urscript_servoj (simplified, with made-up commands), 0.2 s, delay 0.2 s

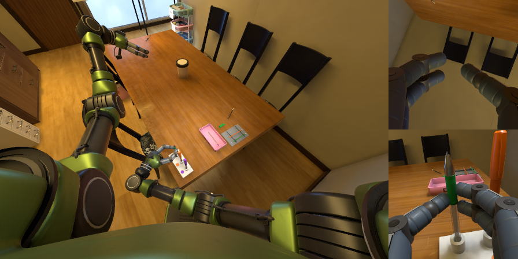R joints -78 22 64 90 93 4, 378 140 98, 56 -83 0, -83 -56 0, 5, tips 0 -12 144, 12 10 147, -12 10 146. L joints 24 66 55 41 -82 -143, 803 335 379, 20 -83 -52, 89 38 -26, 17, tips 0 18 145, 12 -16 147, -12 -17 147. Torso joints 519. Base. Camera 104 9 741, 54 5 -84, 9 -100 0
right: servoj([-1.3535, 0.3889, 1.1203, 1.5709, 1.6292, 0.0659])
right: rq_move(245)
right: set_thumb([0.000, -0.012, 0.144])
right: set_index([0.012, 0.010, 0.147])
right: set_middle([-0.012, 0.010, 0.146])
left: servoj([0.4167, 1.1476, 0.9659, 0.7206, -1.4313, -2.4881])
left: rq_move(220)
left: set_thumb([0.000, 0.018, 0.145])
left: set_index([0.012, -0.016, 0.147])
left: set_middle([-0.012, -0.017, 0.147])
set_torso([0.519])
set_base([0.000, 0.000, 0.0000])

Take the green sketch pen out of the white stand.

right: servoj([-1.3356, 0.3169, 1.3717, 1.5444, 1.4939, -0.1621])
right: rq_move(255)
right: set_thumb([0.000, 0.003, 0.138])
right: set_index([0.012, -0.004, 0.140])
right: set_middle([-0.012, -0.001, 0.141])
left: set_thumb([0.000, 0.017, 0.145])
set_base([0.000, 0.000, -0.0001])
